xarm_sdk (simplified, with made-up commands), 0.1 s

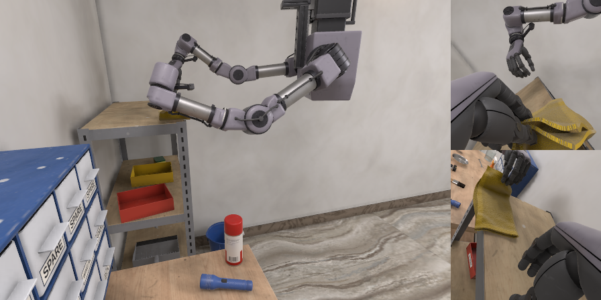R 697 -98 1401, 8 3 -100, 26 96 5, 32, tips 15 23 125, 23 70 125, 5 71 125, -13 70 122, -33 71 109. L 620 224 1361, 17 -51 -84, -26 80 -54, 0, tips 14 -41 126, 21 -57 127, 5 -56 127, -11 -45 121, -28 -49 110. Base. Camera 325 1169 1492, 9 -95 -31, -100 -9 -2
right.set_servo_cartesian([696.6, -98.0, 1401.4, 177.1, 3.8, 164.7])
right.set_gripper_position(286)
right.move_thumb(15.2, 23.1, 124.5)
right.move_index(22.6, 70.4, 125.4)
right.move_middle(5.0, 70.5, 125.3)
right.move_ring(-12.9, 70.5, 121.9)
right.move_little(-33.2, 71.3, 109.1)
left.set_servo_cartesian([620.4, 224.0, 1361.1, -147.6, 0.0, -162.1])
left.set_gripper_position(3)
left.move_thumb(14.2, -41.2, 126.0)
left.move_index(21.3, -57.2, 126.8)
left.move_middle(5.0, -55.9, 127.2)
left.move_ring(-10.6, -45.2, 120.9)
left.move_little(-28.4, -48.8, 109.6)
base.move(0.0, 0.0, 0.0)

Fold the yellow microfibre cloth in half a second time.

right.set_servo_cartesian([696.8, -98.2, 1401.7, 177.1, 3.8, 164.7])
right.move_thumb(15.2, 23.2, 124.5)
right.move_index(22.8, 70.8, 125.4)
right.move_ring(-12.4, 70.2, 121.9)
right.move_little(-33.0, 70.8, 108.9)
left.set_servo_cartesian([627.3, 205.0, 1377.7, -156.1, -0.1, -162.5])
left.set_gripper_position(0)
left.move_thumb(16.9, -63.2, 118.5)
left.move_index(20.1, -44.8, 122.7)
left.move_middle(5.0, -47.9, 123.0)
left.move_ring(-10.7, -44.9, 120.8)
left.move_little(-28.2, -48.9, 109.7)
base.move(-0.1, 0.0, 0.0)
